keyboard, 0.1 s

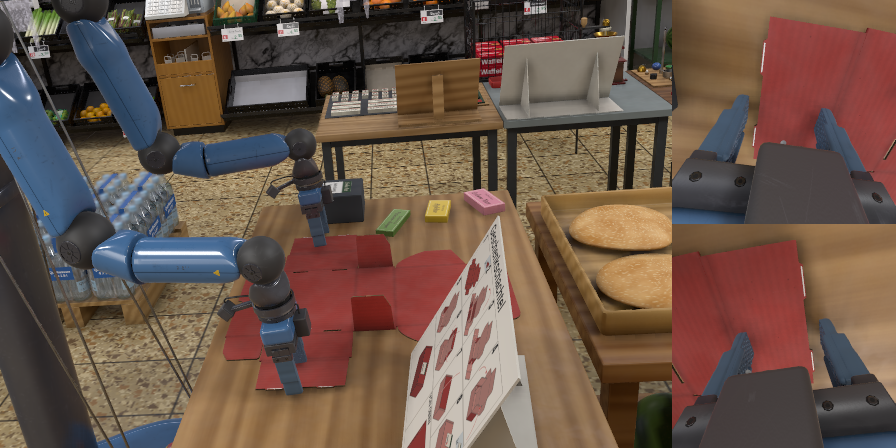R -139 717 1016, 12 99 6, -5 6 -100, 70. L -105 716 1558, 11 99 -7, -7 -6 -100, 70. Base. Camera 1538, -4 41 91, 100 10 0

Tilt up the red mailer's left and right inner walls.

R> d1 f4 w2 L> f3 s2
